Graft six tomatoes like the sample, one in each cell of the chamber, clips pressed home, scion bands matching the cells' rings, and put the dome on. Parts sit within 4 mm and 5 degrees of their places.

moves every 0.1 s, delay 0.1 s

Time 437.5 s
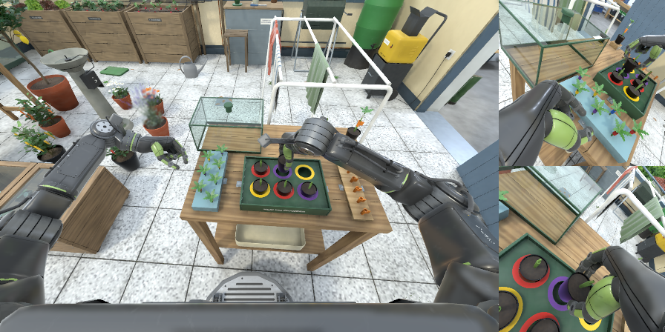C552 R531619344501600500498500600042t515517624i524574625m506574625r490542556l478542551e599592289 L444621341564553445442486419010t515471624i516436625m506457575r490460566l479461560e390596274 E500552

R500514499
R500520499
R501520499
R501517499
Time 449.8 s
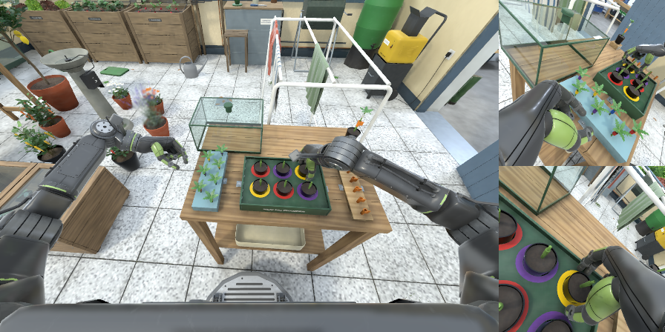C552 R550631343501600500498500600060t515509624i524584625m507584625r490540562l478540556e613591275 L444621341564553445442486419010t515471624i516436625m506457575r490460566l479461560e390596274 E500552

R500490499t500501500r500500502
R500480499r500500502
R500470499l501500501
R500466499r500500501
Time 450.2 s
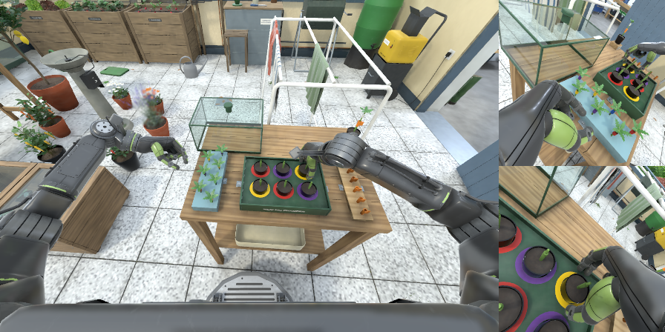C552 R550627343501600500499500600059t515510624i524584625m507584625r490540565l478540558e614590276 L444621341564553445442486419010t515471624i516436625m506457575r490460566l479461560e390596274 E500552

R500470499
R500478499
R501488499
hold
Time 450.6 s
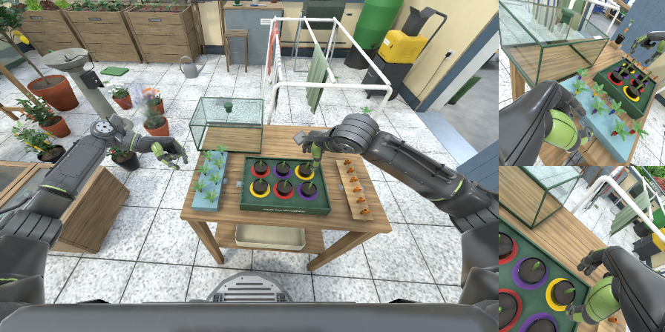C552 R550615343501600500499500600059t515510624i524584625m507584625r490540566l479540559e613586279 L444622341564553445442486419010t515471624i516436625m506457575r490460566l479461560e390596274 E500552

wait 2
Rt500499500i499501500m500499500
Rt500495501i498507501m499490497
Rt500487501i495515501m498468479
Rt500482499i494519499m499462460
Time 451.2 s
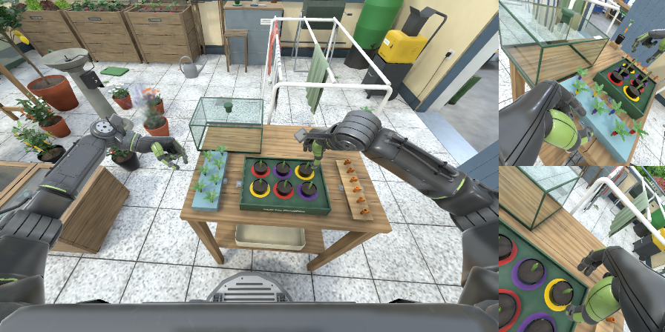C552 R550614343501600500499500600060t515509625i523586626m506582625r490540566l479540559e613586279 L444621341564553445442486419010t515471624i516436625m506457575r490460566l479461560e390596274 E500552

R500499499t500483498i493514497m501472455
Rm501489473
Rm501497490
Rm500500495
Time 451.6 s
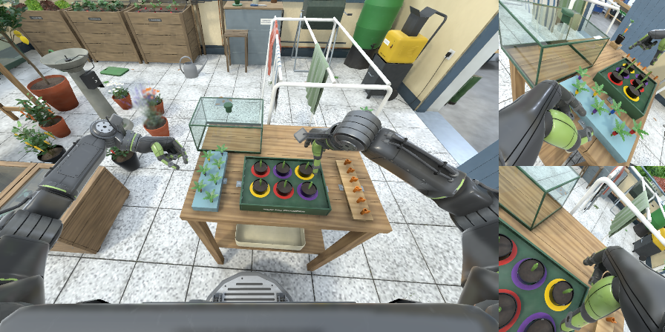C552 R550614343501600500499500600069t515489623i516603625m506544579r490540566l479540559e613586279 L444621341564553445442486419010t515471624i516436625m506457575r490460566l479461560e390596274 E500552

hold
hold
R510501502500498500500t500504501i500498501
R520503505501497500500t500517502i500488501
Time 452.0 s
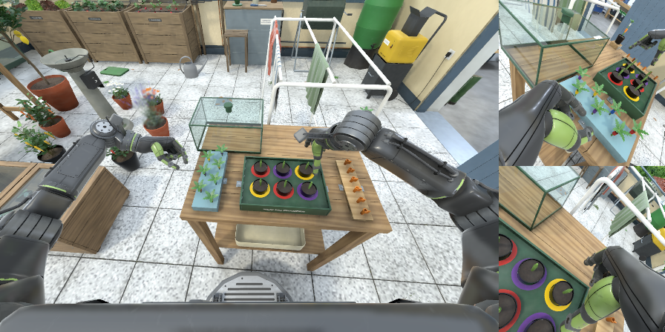C552 R550614343501600500499500600071t515488623i515603625m506544574r490540566l479540559e613586279 L444621341564553445442486419010t515471624i516436625m506457575r490460566l479461560e390596274 E500552

R527504506501496500500t500516501
R529504507501495501500t500513500i500488500
R530505508500495501500t500509499i500490499
R530505508500495500500t500513500i500489500e514489484
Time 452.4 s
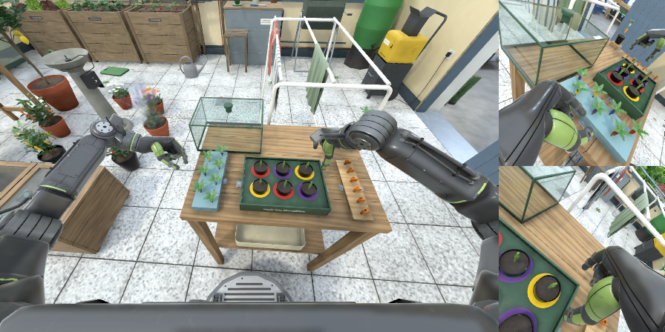C552 R560616346501600501493499600048t515504625i515591626m506544574r490540566l479540559e619583272 L444621341564553445442486419010t515471624i516436625m506457575r490460566l479461560e390596274 E500552

R530505508501494500500t500514500i500488500
R530504508501494500500t500512500i500488500
R530504508501495500500t500509500i500488500
R530505507501495500500t500508500i500488500
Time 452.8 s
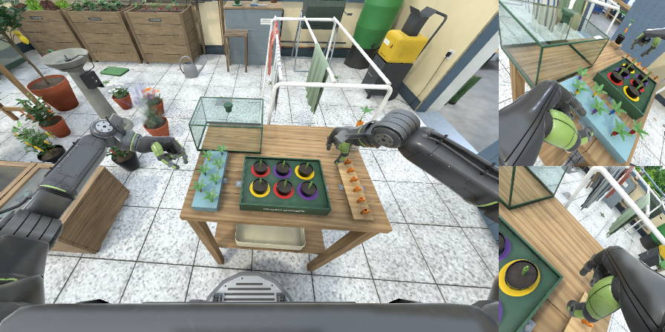C552 R573618350501600501484499599027t515518624i515577626m506544574r490540566l479540559e624579265 L444621341564553445442486419010t515471624i516436625m506457575r490460566l479461560e390596274 E500552

R529505507501495500500t500508500i500495500
R529505508501495500500t500503500i500495500
R528508508501495500500t500503500
R525511506500496500500t500502499i500496499
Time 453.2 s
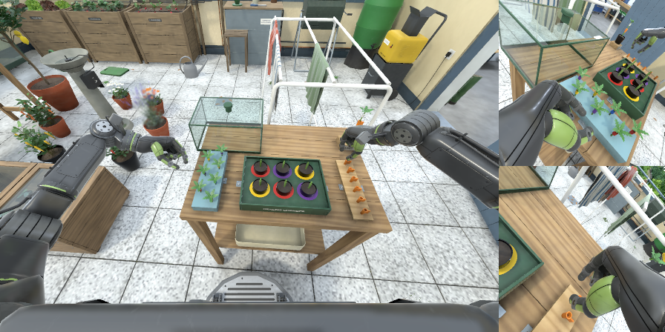C552 R586621353501600502477498597014t515527624i515567626m506543574r490540566l479540559e627577261 L444621341564553445443486419010t515471624i516436625m506457575r490460566l479461560e390596274 E500552

R516515503500497500500t501512497i501487496m500500498r500500498l500500499
R507516501t500504499i500495499m501500500r499500500l500499500
R501511499t500509498i501490498m500500498r500500498l500500499
R499503499t499494502i499506502m500500501r500500501l500500501
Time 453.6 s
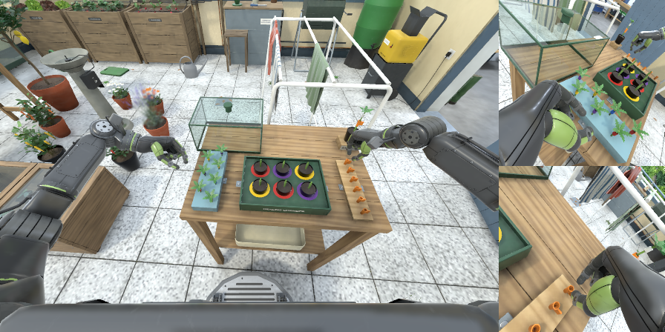C552 R593627355500600502472498596002t516534623i516557623m506543573r490540565l479539558e627578260 L444621341564553445443486419010t515471624i516436625m506457575r490460566l479461560e390596274 E500552

Rt500496502i499506502l500500501
Ri499508502
hold
hold
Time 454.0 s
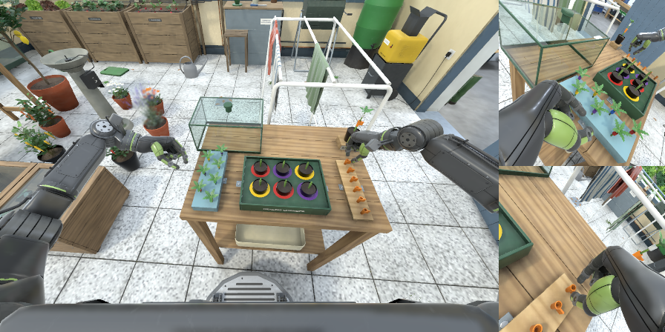C552 R593628355500600502472498596008t515530624i515563625m506544574r490540566l479539559e627578260 L444621341564553445442486419010t515471624i516436625m506457575r490460566l479461560e390596274 E500552

hold
hold
hold
R499498499
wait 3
R499506500
R499513500
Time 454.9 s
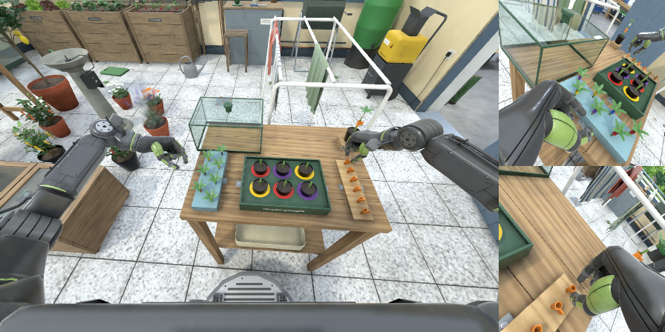C552 R593628355500600502472498596009t515530625i515564626m506544574r490540566l478539559e627578260 L444621341564553445442486419010t515471624i516436625m506457575r490460566l479461560e390596274 E500552

R499516500
R499513499
R499507499
hold
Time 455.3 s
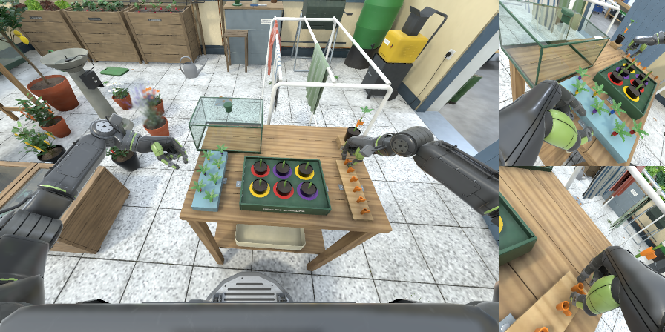C552 R593635355500600502472498596009t515530625i515564626m506544574r490540566l478539559e626580260 L444621341564553445443486419010t515471624i516436625m506457575r490460566l479461560e390596274 E500552

R500499499
hold
Rt499507500i500495500
hold
Rt500506500i501494500
Rt501506500i501494500
